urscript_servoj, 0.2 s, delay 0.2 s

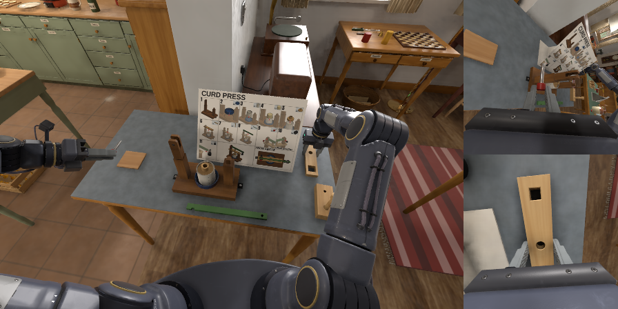R joints 20 56 -6 57 -16 60 1, 588 -423 16, 0 0 -100, -29 -96 0, 48. L joints 67 26 44 93 22 61 -42, 484 328 227, 40 -71 -58, -18 -68 71, 16. Torso joints 503. Base. Head -6 50. Camera 49 -8 711, 63 -7 -77, -11 -99 0
servoj([0.3403, 0.9860, -0.0979, 0.9930, -0.2744, 1.0490, 0.0258]) # right
rq_move(145) # right
servoj([1.1672, 0.4451, 0.7631, 1.6154, 0.3870, 1.0638, -0.7316]) # left
rq_move(217) # left
set_torso([0.503])
set_base([0.000, 0.000, 0.0000])
set_head([-0.1054, 0.8809])

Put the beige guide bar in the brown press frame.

servoj([0.3359, 0.9802, -0.0982, 0.9850, -0.2734, 1.0656, 0.0261]) # right
rq_move(167) # right
rq_move(253) # left
